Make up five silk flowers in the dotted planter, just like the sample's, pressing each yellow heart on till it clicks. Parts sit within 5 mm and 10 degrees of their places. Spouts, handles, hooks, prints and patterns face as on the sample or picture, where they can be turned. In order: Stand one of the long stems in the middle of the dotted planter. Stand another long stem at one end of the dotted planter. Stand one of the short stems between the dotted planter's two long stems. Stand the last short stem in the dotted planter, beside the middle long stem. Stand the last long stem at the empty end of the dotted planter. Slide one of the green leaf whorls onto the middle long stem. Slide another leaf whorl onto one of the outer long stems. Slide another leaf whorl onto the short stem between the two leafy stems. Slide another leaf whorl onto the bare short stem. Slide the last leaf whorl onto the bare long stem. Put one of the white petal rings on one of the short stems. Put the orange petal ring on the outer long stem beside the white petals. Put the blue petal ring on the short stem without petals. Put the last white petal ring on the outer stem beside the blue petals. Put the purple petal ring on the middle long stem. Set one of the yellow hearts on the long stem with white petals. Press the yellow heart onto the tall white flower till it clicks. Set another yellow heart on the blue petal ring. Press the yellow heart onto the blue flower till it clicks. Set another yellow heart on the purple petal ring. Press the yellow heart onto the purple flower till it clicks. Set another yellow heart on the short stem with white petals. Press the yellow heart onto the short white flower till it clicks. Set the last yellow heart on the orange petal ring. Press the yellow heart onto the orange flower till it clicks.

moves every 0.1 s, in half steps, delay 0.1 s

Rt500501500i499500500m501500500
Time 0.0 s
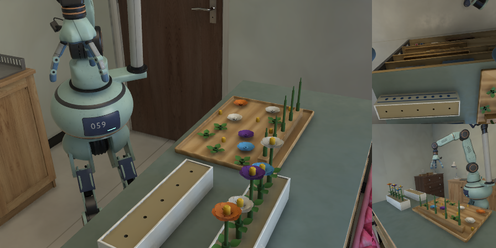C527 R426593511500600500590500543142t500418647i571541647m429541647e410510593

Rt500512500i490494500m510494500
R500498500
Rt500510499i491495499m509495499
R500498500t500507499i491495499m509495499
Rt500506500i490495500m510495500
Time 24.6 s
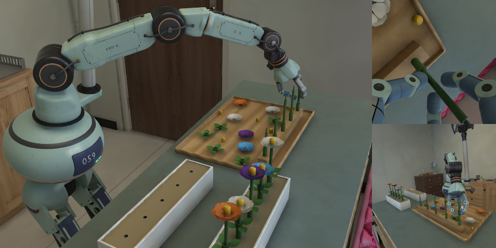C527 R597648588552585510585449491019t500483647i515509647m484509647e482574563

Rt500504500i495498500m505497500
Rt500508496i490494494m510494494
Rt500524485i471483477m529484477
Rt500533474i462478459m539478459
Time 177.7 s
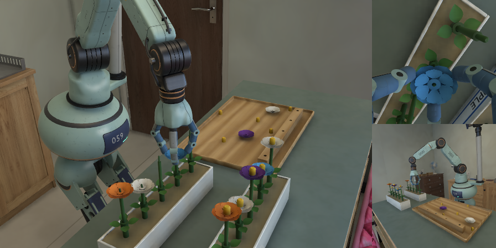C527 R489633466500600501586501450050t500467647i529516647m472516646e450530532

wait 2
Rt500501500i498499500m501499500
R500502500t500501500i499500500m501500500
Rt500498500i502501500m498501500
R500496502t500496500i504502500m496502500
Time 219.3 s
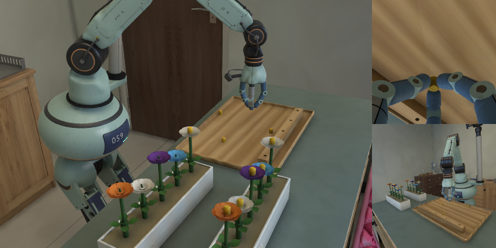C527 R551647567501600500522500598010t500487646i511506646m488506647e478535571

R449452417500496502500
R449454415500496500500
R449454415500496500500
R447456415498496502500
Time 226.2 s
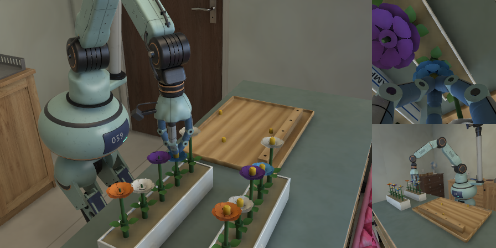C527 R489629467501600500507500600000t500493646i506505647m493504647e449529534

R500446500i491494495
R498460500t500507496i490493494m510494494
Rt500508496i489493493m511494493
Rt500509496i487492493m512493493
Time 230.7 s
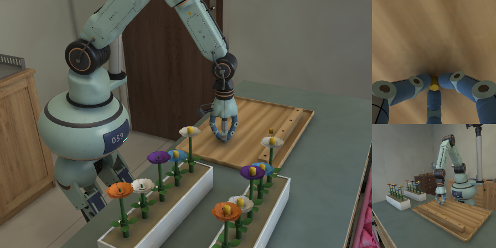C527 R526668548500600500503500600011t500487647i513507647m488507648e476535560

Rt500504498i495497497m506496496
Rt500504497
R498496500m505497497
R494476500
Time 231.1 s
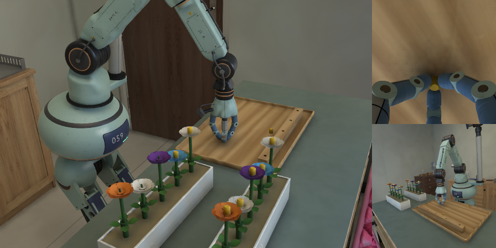C527 R526668548500600500502500600010t500487647i512507646m489506647e476535560

R486450500
R470428490
R456416477
R453416457
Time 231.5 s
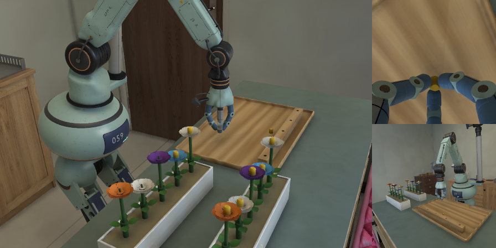C527 R521656546500600500502500600010t500488646i512507646m489506647e469529561

R453422443
R455430431
R455434425
R457440419
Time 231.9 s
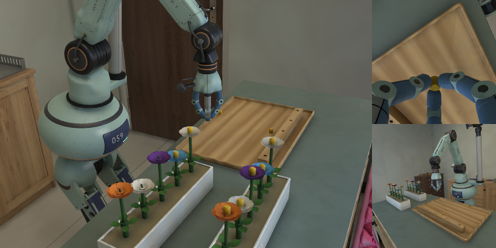C527 R511639533500600501502499600010t500488646i512507646m489506646e453519561

R459444415
R461450413
R463454410
R463454406
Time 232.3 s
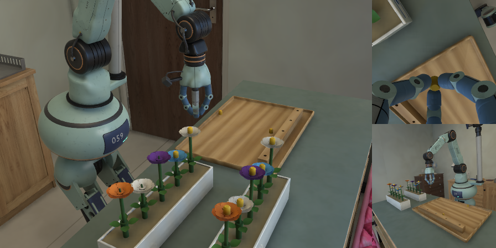C527 R502627514500600501503499600010t500488646i512507646m489506646e445516559

R463458406
R463462404
R463464402
R465466400
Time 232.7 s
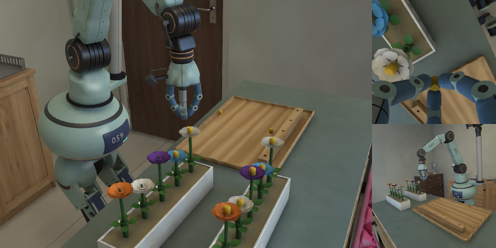C527 R494618493500600501503499600010t500488646i512507646m489506646e443517553

R465472402
R465476400
R467480398
R467490398
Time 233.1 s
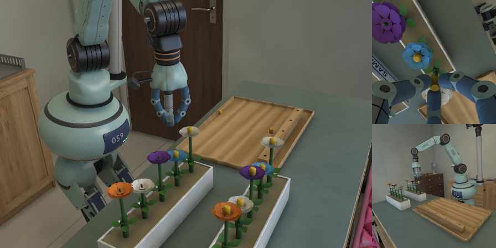C527 R486611471500600501503499600010t500488646i512507646m489506646e444521543

R469502404
R477518428
R485530454
R494522478
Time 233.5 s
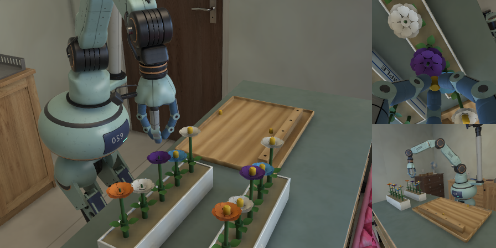C527 R480613453500600501503499600010t500488646i512507646m489506646e445529530

hold
hold
hold
hold
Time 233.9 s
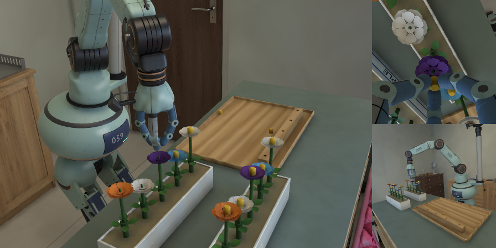C527 R480615451500600501503499600010t500488646i512507646m489506646e445531527

R502512500500500502500
R504522498502500504500
R504520498
R502514498
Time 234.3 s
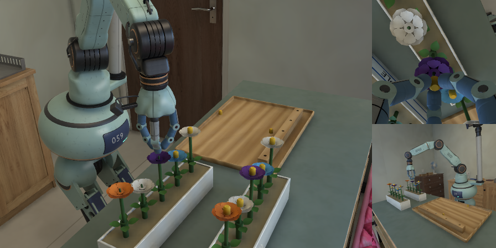C527 R480618451498600501503499600010t500488646i512507646m489506646e446532526

hold
Rt500503499i494497497m505498498
hold
hold
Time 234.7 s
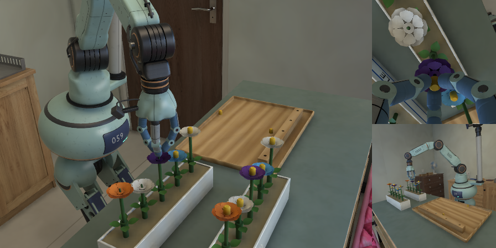C527 R481619451498600502503499600010t500488646i512507646m489507647e446533526

R500502500
R500504500
R500512500i496497498m504498499
R500518500
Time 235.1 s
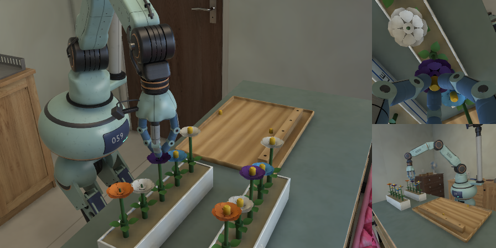C527 R481620451498600501503499600010t500487647i512507646m489507647e446533526

R500514500m504498498
hold
hold
Rt500502499i497498499m503499499
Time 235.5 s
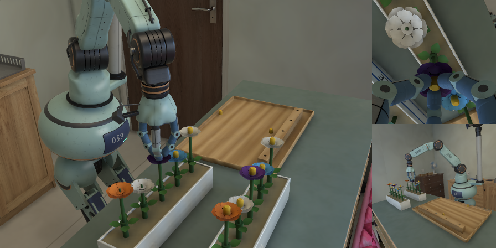C527 R481622451498600501503499600010t500487647i512507646m489507647e447534525

Rt500501500i499499500m501499500
Rt500499500i501501500m499500500
Rt500497500i503502500m497501500
Rt500496500m497502500
hold
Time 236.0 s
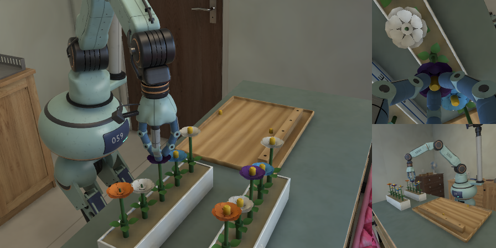C527 R480622451498600501503499600012t500486647i513507647m488507647e447534525

Rt500498500i500500499m498502500
Rt500498500i499500500m498501500
R500498500i499500500m498501500
R498484502498500498500i500500501
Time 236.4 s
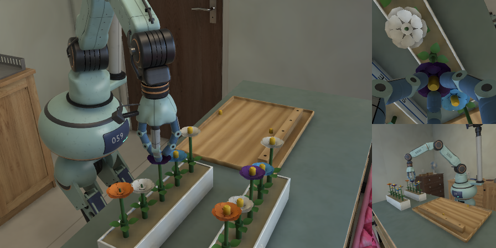C527 R481622451498600501503499600018t500483647i515508646m485509647e447534525

R496474502496500498500t500505500i496498500m505497500
R496480502m505497500
Rt500505500i496497500m505497500
Rt500505500i496497500m505497499
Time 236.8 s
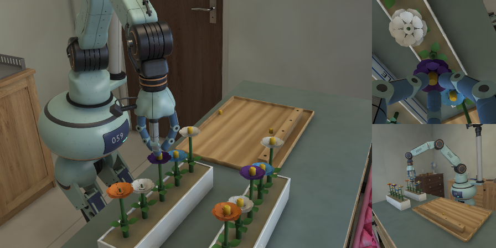C527 R480618451499600500503500600013t500486647i512507647m487507647e445532527

Rt500505500i496497500m505497499
Rt500505500i495498500m505497500
Rt500505500i495498500m504497500
Rt500502499i498499499m501499499
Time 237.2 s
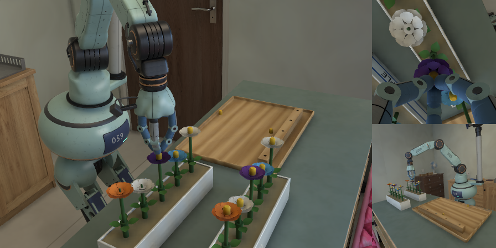C527 R480618451499600500503500600002t500491647i508504647m493504647e445532527

Rt500505498i494496497m506497497
R500510500t500506497m506496496
R500520500m506496497
R500526500t500505498
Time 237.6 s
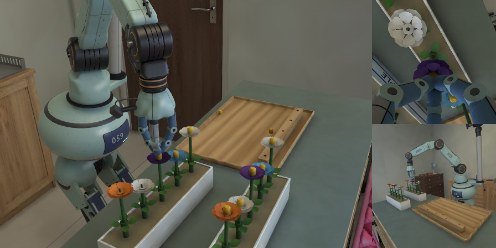C527 R480620451499600500503500600000t500493647i507504647m493504647e446532527

R500532500t500506497i491495495m508494495
R500538500
R500542500502500500500
R500544502t500505498i491493494m509493494
